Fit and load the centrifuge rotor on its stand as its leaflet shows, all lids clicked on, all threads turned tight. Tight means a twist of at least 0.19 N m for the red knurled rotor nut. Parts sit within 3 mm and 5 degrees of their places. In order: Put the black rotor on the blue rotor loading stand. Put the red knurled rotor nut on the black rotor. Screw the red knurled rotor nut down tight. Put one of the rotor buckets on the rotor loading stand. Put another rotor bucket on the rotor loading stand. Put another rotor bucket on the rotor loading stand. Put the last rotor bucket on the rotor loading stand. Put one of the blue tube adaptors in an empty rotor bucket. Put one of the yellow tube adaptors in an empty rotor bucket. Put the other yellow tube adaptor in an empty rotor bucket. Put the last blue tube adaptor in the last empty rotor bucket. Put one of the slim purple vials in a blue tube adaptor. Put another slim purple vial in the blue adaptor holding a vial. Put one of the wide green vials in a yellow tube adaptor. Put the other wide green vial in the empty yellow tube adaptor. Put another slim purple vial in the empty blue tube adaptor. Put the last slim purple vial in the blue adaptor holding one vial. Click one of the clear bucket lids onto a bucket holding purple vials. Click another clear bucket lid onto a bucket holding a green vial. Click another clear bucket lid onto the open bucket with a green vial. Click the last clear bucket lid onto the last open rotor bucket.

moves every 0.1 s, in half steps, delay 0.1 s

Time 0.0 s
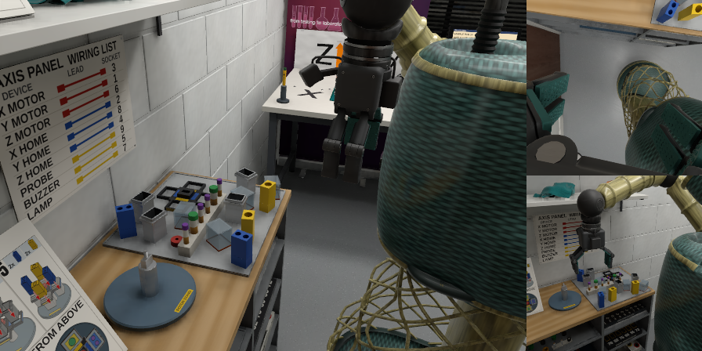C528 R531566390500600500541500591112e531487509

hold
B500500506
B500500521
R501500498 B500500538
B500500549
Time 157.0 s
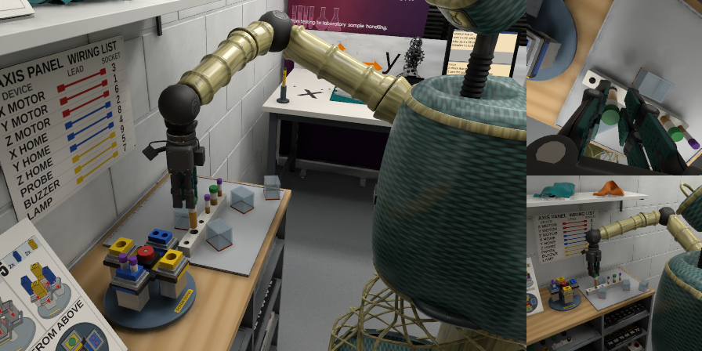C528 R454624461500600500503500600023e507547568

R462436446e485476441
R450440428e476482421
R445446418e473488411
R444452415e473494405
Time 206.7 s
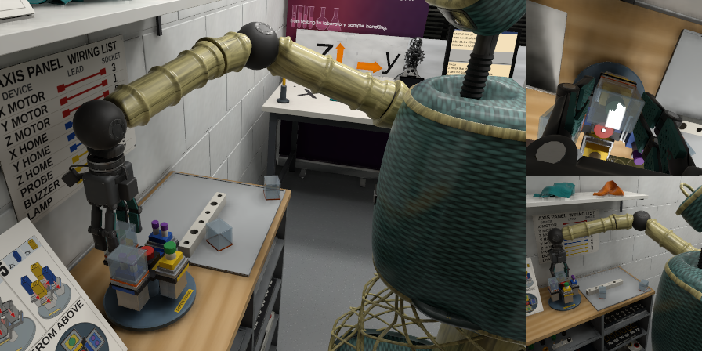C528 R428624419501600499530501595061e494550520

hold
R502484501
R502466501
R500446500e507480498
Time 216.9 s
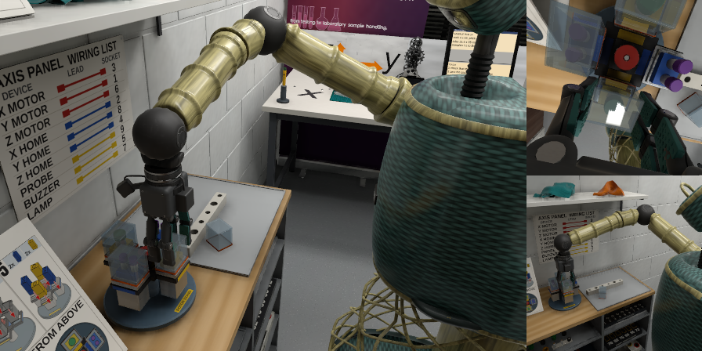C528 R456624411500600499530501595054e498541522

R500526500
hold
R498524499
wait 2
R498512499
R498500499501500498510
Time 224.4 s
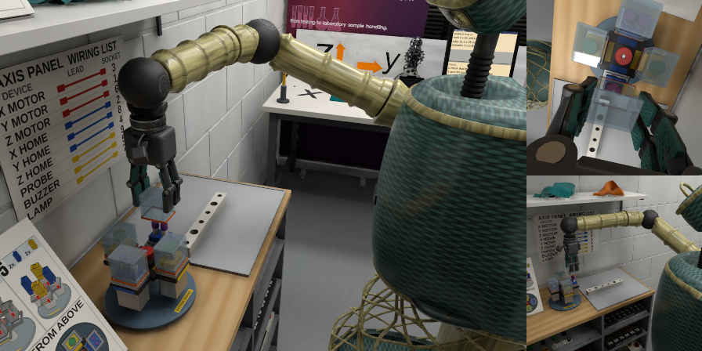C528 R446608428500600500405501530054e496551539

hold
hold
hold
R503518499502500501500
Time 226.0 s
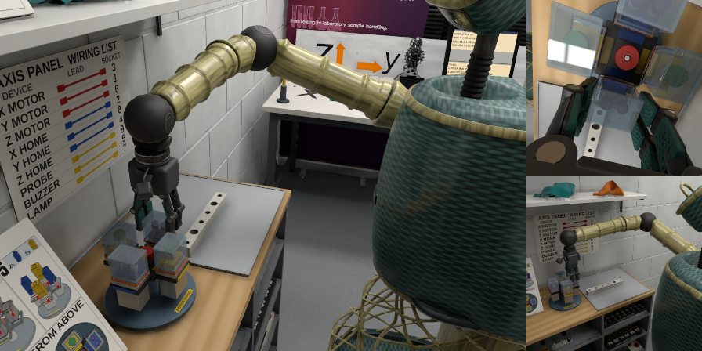C528 R446622428498600505404497529054e494555536

R499506504500500500500e497510503
R499508504496500499500
R499506502494500498500
R502502501494500498500
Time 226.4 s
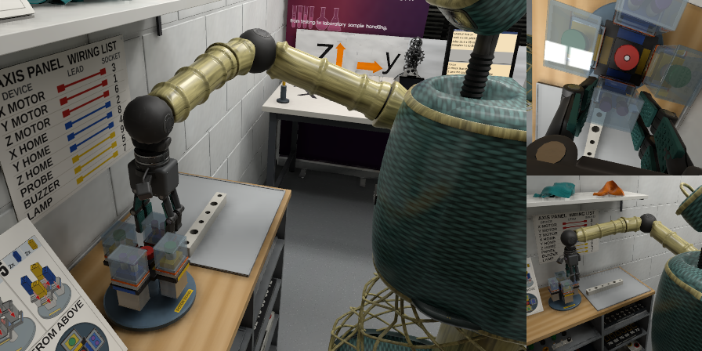C528 R446624429499600502404499529054e493557539

R503502499496500499500
hold
R501502498498500499500
hold
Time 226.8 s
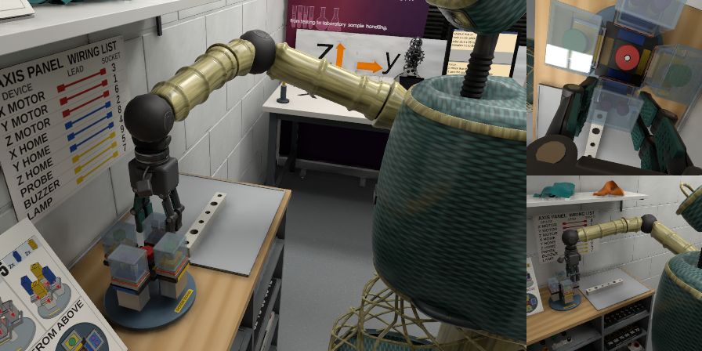C528 R446624429499600500404499530054e493558540

hold
R501510498
R501516498
R501522498
R501526498
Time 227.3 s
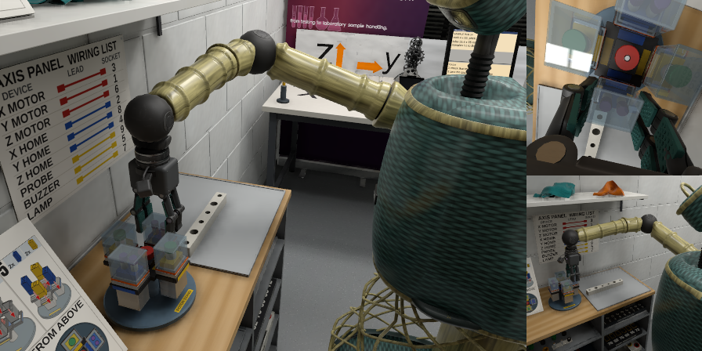C528 R446624429499600499405500530054e493558540

R501526498
hold
hold
R501512498e496512499
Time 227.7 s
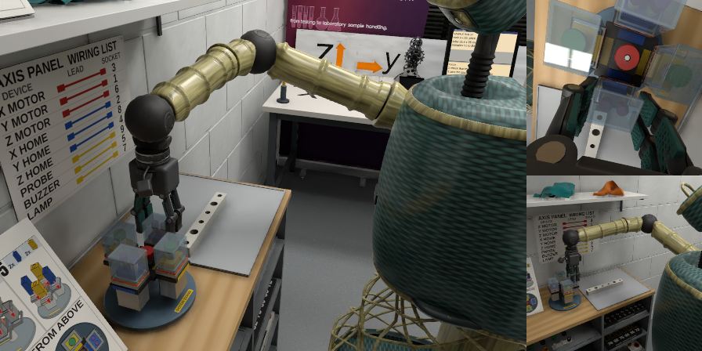C528 R446624429499600499405500530054e493558540

R501502498503498499510
R501500498501498498507
hold
hold
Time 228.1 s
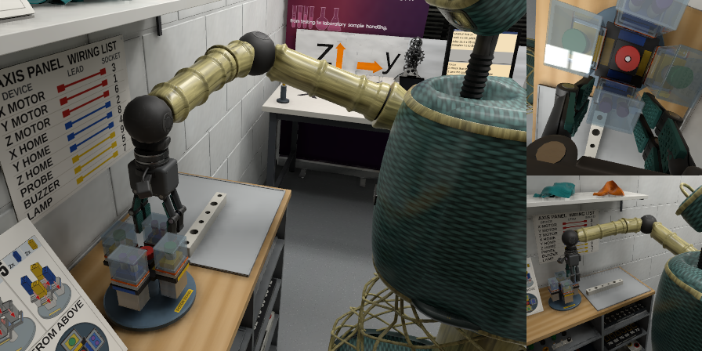C528 R446624429500600499404500529061e493559540

hold
hold
R500484500
R500470500
R503452499e507478498
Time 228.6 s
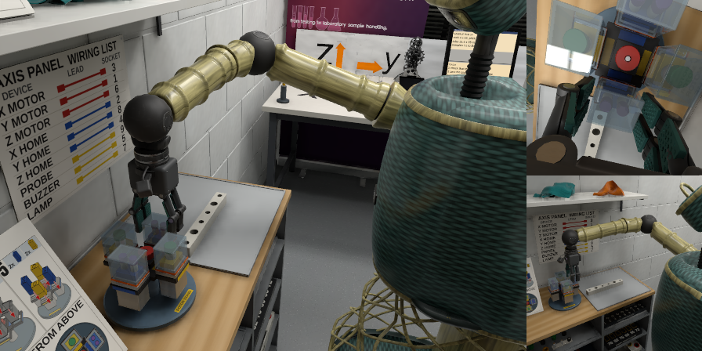C528 R446623429500600499404500529061e493558540

R503442499e508476496
R505436498e510468495
R514438492e511468493
R531446486e510470491
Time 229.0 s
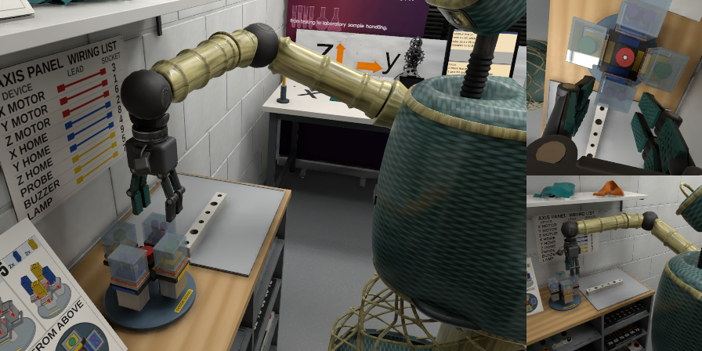C528 R447611429500600499404500529061e495553539

R546456479502500501540e510472491
R559474473502500501540e508476490
R564490470500502500540e506480489
R554498475501500498535e503488491
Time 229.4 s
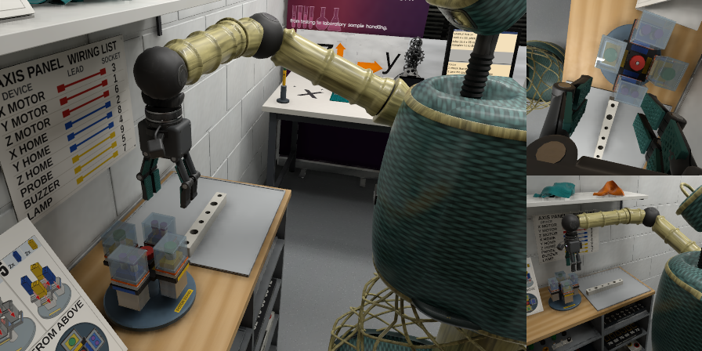C528 R458602423499600500404499529089e498545537

R536500483501500498500e502494494
R518500492
hold
hold
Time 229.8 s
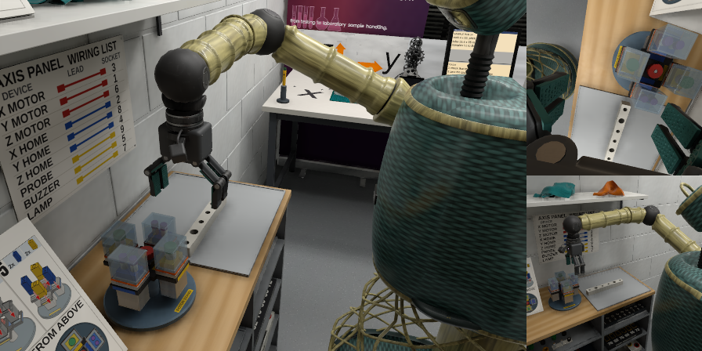C528 R465601420500600500404500530112e498544536

hold
hold
hold
hold
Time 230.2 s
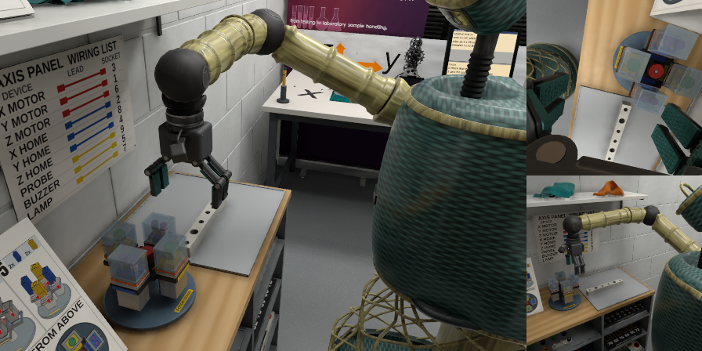C528 R465601420500600500404500530112e498544536

hold
hold
hold
hold
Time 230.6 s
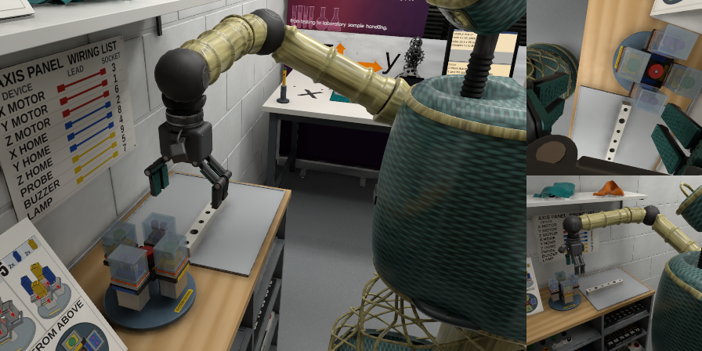C528 R465601420500600500404500530112e498544536

hold
hold
hold
hold
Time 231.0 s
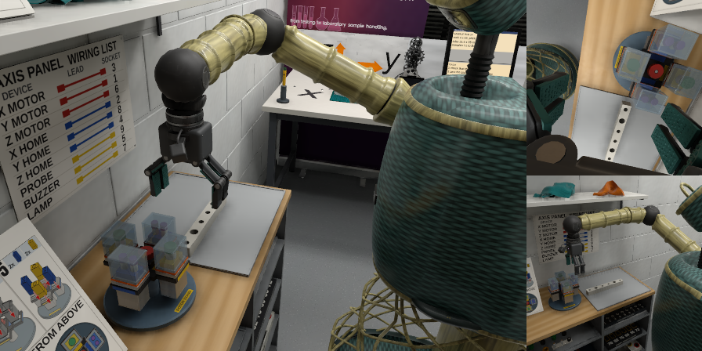C528 R465601420500600500404500530112e498544536

done
